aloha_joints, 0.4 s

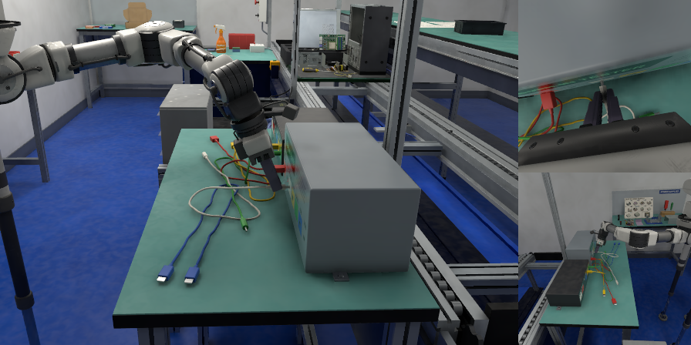R joints -33 99 95 100 -76 -75 -69, 823 -147 59, 39 0 -92, -1 -100 0, 10. Torso joints 618. Base. Camera 733 -1011 428, 6 93 -37, 100 -6 2
[-0.578, 1.724, 1.658, 1.740, -1.333, -1.308, -1.211, 0.09, 0.618, 0.000, 0.000, 0.000]

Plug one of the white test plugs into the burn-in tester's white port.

[-0.558, 1.708, 1.657, 1.679, -1.322, -1.293, -1.174, 0.00, 0.618, 0.000, 0.000, 0.000]
